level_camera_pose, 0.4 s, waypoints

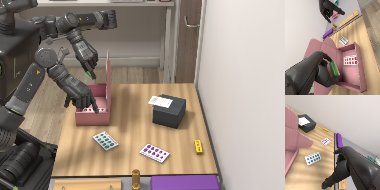R -213 808 1097, 0 100 0, 95 0 -31, 72, tips 15 -12 123, 16 105 124, 6 44 75, -10 40 66, -21 39 59. L -220 832 1382, 20 97 11, -56 3 83, 33, tips 15 -19 124, 15 -89 126, 6 -45 63, -10 -42 56, -22 -42 51. Base. Camera 1000, 0 57 83, 100 -1 0
R447702524500600500595500469072t500500500i500500500m500500500r500500500l500500500 L445708595520597511444503583033t500500500i500500500m500500500r500500500l500500500 B500500500

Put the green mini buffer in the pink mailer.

Ri501500500 L446737596507600507429500570018t501490498i501511501l501500500
